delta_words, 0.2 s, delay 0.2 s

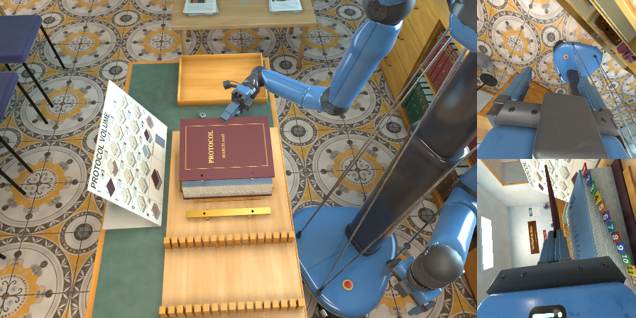R -41 941 803, -57 10 -82, -1 99 13, 5. L 416 938 227, 0 100 0, -48 0 88, 94. Base. Camera 1105, 1 83 56, 100 -1 0

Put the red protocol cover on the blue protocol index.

R down 10 away 1 tipaway 0 close 5 L right 0 B500500500
